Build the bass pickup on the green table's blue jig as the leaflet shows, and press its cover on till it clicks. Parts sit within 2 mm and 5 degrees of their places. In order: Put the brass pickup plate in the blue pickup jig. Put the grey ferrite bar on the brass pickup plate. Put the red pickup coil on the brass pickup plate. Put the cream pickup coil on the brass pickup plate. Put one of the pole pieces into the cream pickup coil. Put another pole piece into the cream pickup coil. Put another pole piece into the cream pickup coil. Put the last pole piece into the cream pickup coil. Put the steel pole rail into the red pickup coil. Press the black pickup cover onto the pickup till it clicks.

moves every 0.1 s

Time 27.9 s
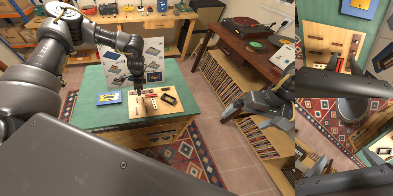C555 R588589290500600500406500535110e640513261 L491631358500600500489500599036e436535353 E521554

L535508502500501500500
L525510501
L514510501
L504508501
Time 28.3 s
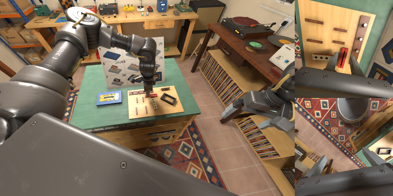C555 R588589290500600500406500535110e640513261 L502634359500600500490500599036e448538353 E521554

hold
L499502500
L500500500
hold
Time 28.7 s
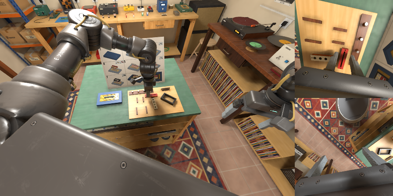C555 R588589290500600500406500535110e640513261 L502636359500600500490500599036e448539354 E521554

hold
L500503500
L500507500
L500511500
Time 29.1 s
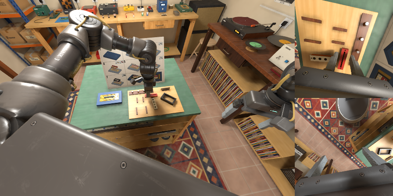C555 R588589290500600500406500535110e640513261 L502637359500600500490500599036e448540354 E521554

L500512501
L500510500
L500506500
hold
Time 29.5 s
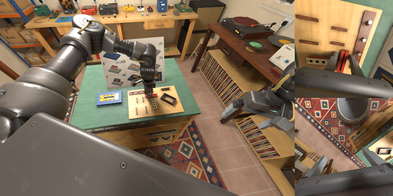C555 R588589290500600500406500535110e640513261 L502641359500600500490500599036e449543354 E521554

hold
hold
L500500500500500500464
hold
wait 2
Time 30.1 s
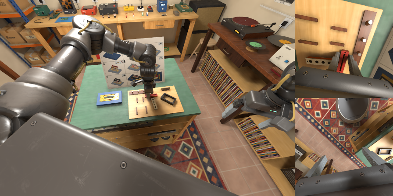C555 R588589290500600500406500535110e640513261 L502641359500600500490500599021e449543354 E521554

hold
hold
L500497500
L500493500
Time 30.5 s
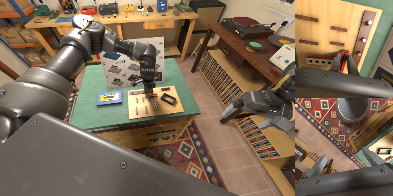C555 R588589290500600500406500535110e640513261 L502640359500600500490500599021e449543354 E521554

L498486500
L495478499e494481499
L484474499
L468475499
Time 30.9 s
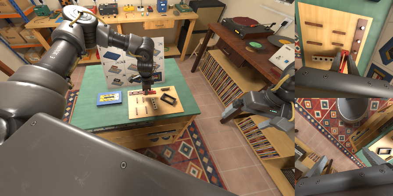C555 R588589290500600500406500535110e640513261 L499633359500600500490500599021e445537353 E521554

L454481498499499500500
L447486498499498500500
L445491498
L445494498500499500500e447494488
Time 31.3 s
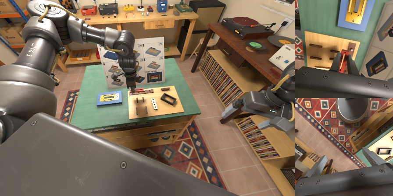C555 R588589290500600500406500535110e640513261 L479627358500600500488500599021e424533351 E521554

L446496498500499500500
L446498498
L444500498500498501500
L444502498
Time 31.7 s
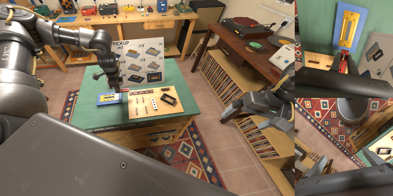C555 R588589290500600500406500535110e640513261 L454626357500600500486500599021e402533344 E521554

L448504498e455503476
L453505499500499500500
L463507499
L473511499
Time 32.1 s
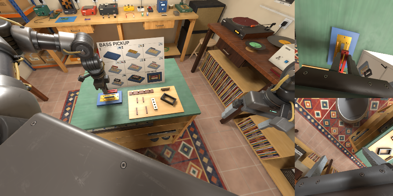C555 R588589290500600500406500535110e640513261 L436629357501600500485500599021e386535335 E521554

L483512499500499501500
L492511500
L499507500
hold
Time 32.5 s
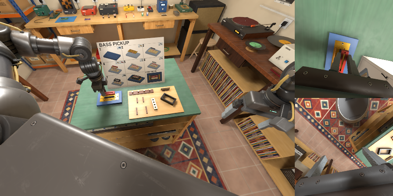C555 R588589290500600500406500535110e640513261 L433633356500600500484500599021e384538333 E521554

hold
L500499500
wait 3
L501502500
L501505499
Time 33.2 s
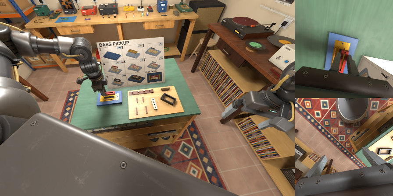C555 R588589290500600500406500535110e640513261 L433633357500600500484500599021e384538333 E521554

L500506499
L499504500
L500503501
L500502500
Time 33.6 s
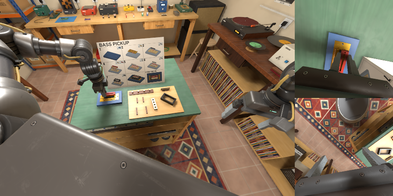C555 R588589290500600500406500535110e640513261 L433635356500600500484500599021e384539333 E521554

hold
hold
L500500500
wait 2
L500502500
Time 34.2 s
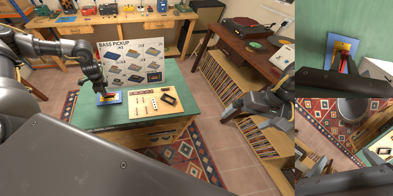C555 R588589290500600500406500535110e640513261 L433636357500600500484500599021e384539333 E521554

L500504500
L500504500
L500503500
hold
hold
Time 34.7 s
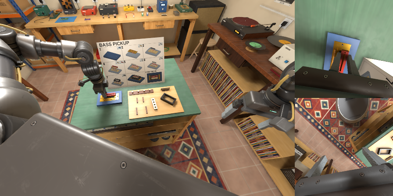C555 R588589290500600500406500535110e640513261 L433637357500600500484500599021e384540334 E521554

L500501499500500500510
hold
hold
hold
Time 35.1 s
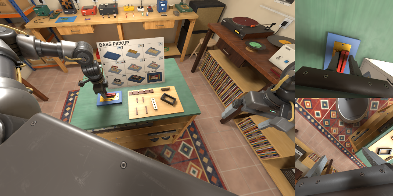C555 R588589290500600500406500535110e640513261 L433637356500600500484500599031e384540333 E521554

L500497500
L500493500
L500488500
L500484500
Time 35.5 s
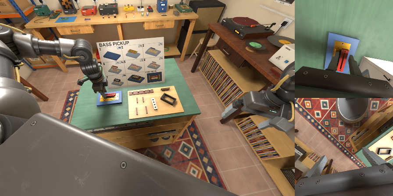C555 R588589290500600500406500535110e640513261 L433634356500600500484500599031e384539333 E521554

L500487500
L501493500
hold
hold
hold
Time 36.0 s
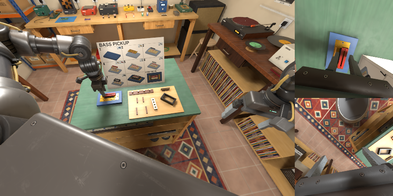C555 R588589290500600500406500535110e640513261 L433631356500600500484500599031e383538332 E521554

L504496499500500500540
L510493498500500500540
L520492497500500500540e515491510
L531493495500499500540
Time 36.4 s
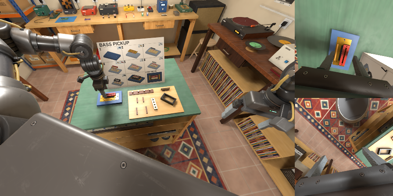C555 R588589290500600500406500535110e640513261 L437629356500600500484500599063e386536334 E521554

L544493492500499500535
L552495491500499500500
L556497490500499500500
L556498490500498499500e552494522
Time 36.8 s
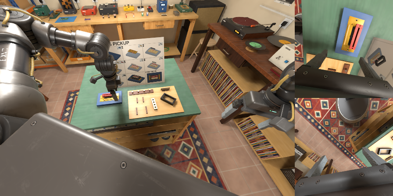C555 R588589290500600500406500535110e640513261 L457627353500600500483500598098e403533344 E521554

L556499490
L556500490500498500500
L556501490
L557503490500499500500
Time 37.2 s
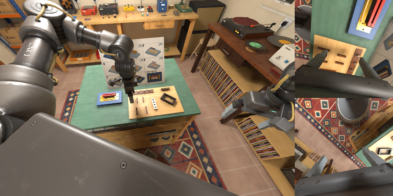C555 R588589290500600500406500535110e640513261 L480627349499600500480500598098e425532351 E521554

L557504490500499499500e555502507
L555506490500498499500e555503503
L550508491
L544510492500499500500
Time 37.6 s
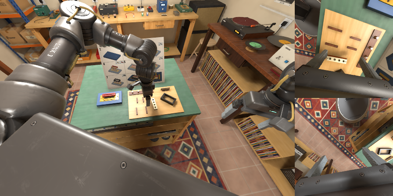C555 R588589290500600500406500535110e640513261 L502630345500600500478500598098e448534353 E521554

L534511495
L523513496500499499500
L512512498
L503510499
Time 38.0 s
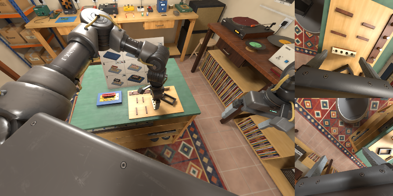C555 R588589290500600500406500535110e640513261 L513635343500600500477500597098e459539352 E521554

hold
hold
L500500500
hold
hold
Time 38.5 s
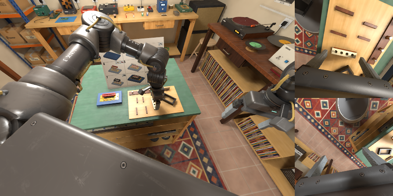C555 R588589290500600500406500535110e640513261 L513636343500600500477500597098e459540352 E521554

L499503501
L499508501
L500512500
L500513500
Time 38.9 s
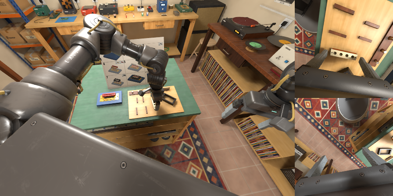C555 R588589290500600500406500535110e640513261 L513639343500600500477500597098e459542352 E521554

L500511500
L500507500
hold
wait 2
L500500500500500500460
